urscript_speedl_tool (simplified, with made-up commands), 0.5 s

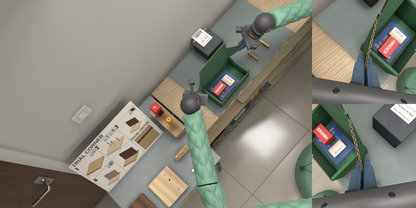R 80 1588 728, -52 85 -13, -25 0 97, 3. L -125 1589 510, 11 85 52, 98 0 -21, 2. Base. Camera 1751, -20 94 28, 98 21 0

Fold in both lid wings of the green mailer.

right: speedl(in_tool([0.013, -0.060, 0.008, -0.54, 0.01, 0.85]), a=5)
right: rq_move(245)
left: speedl(in_tool([0.013, 0.060, 0.008, 0.54, 0.00, -0.87]), a=5)
left: rq_move(246)
set_base([0.000, 0.000, 0.000])
